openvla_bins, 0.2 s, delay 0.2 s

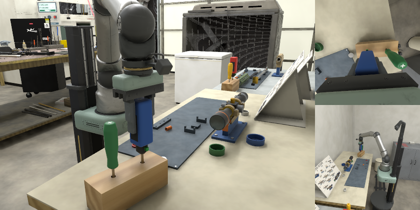R -39 46 586, 2 96 29, -72 22 -66, 42. Base. Camera 378, -2 -96 -30

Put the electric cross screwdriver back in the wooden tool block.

128 128 128 128 128 128 3 128 128 128
